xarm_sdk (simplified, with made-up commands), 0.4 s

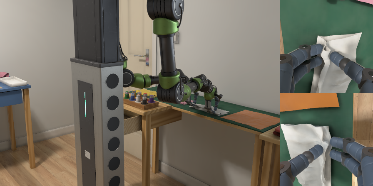R 616 -100 813, 35 0 -94, -94 3 -35, 10, tips 0 -14 143, 12 14 145, -12 12 145. L 640 76 813, 35 0 -94, 94 2 35, 11, tips 0 14 144, 12 -13 145, -12 -14 146. Base. Camera -815 -1128 1337, 62 74 -24, 77 -64 0
right.set_servo_cartesian([616.0, -100.4, 812.6, -159.6, 0.5, -91.6])
right.set_gripper_position(65)
right.move_thumb(0.0, -13.7, 143.3)
right.move_index(11.5, 14.1, 144.9)
right.move_middle(-11.5, 11.9, 145.3)
left.set_servo_cartesian([640.2, 75.6, 813.0, 159.7, 0.5, 91.2])
left.set_gripper_position(72)
left.move_thumb(0.0, 14.3, 143.6)
left.move_index(11.5, -13.1, 145.4)
left.move_middle(-11.5, -13.8, 145.6)
base.move(0.0, 0.0, 0.0)

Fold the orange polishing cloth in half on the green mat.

right.set_servo_cartesian([601.8, -100.1, 812.2, -159.7, 0.5, -91.5])
right.set_gripper_position(204)
right.move_thumb(0.0, -24.4, 145.2)
right.move_index(11.5, 24.3, 146.8)
right.move_middle(-11.5, 23.5, 146.7)
left.set_servo_cartesian([625.8, 76.0, 812.3, 159.7, 0.5, 91.2])
left.set_gripper_position(206)
left.move_thumb(0.0, 24.7, 145.6)
left.move_index(11.5, -23.5, 146.7)
left.move_middle(-11.5, -23.2, 147.0)
base.move(0.0, 0.1, 0.0)
